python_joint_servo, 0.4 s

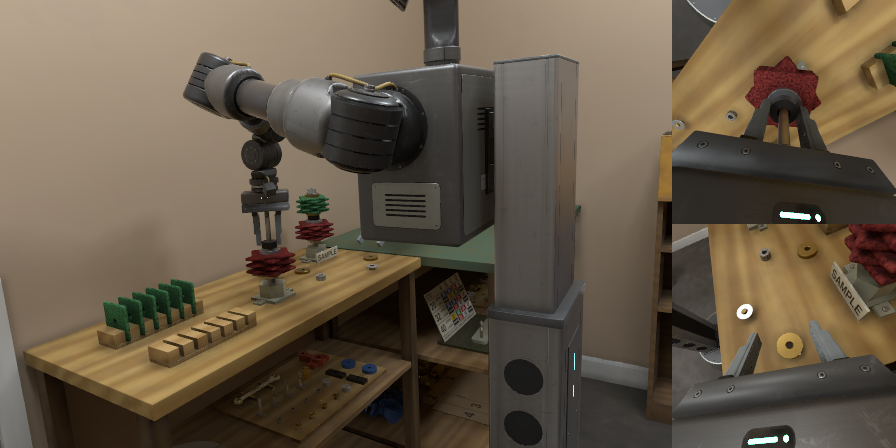R joints 92 72 -127 86 -27 47 -142, 469 -441 58, 14 75 -64, 98 -19 0, 68. L joints 107 -8 -112 80 -68 20 124, 520 -34 148, 0 0 -100, 81 58 0, 37. Torso joints 720. Base. Camera -313 910 418, 55 -82 -19, -84 -55 -6
right.servo_j([1.608, 1.263, -2.216, 1.499, -0.470, 0.814, -2.477])
right.gripper.move(0.068)
left.servo_j([1.861, -0.141, -1.963, 1.398, -1.193, 0.354, 2.173])
left.gripper.move(0.037)
torso.move(0.720)
base.move(0.000, 0.000, 0.000)

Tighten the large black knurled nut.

right.servo_j([1.607, 1.263, -2.217, 1.498, -0.469, 0.815, -2.478])
left.servo_j([1.961, -0.182, -2.132, 1.445, -0.986, 0.452, 1.333])
left.gripper.move(0.032)
